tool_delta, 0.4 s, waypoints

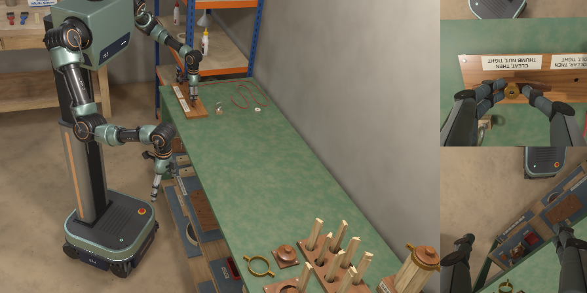R -118 1057 1068, 0 100 0, 35 0 94, 126, tips 0 -75 146, 12 74 147, -12 74 147. L -51 1175 1892, 0 100 0, -27 0 96, 27, tips 0 23 146, 12 -21 146, -12 -21 146. Base. Camera 1246, 6 62 78, 100 -9 0

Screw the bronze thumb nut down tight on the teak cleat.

R499500500500500500500t500500500i500500500m500500500 L502498499500500392499t500500500i500499500m500502500 B500500500
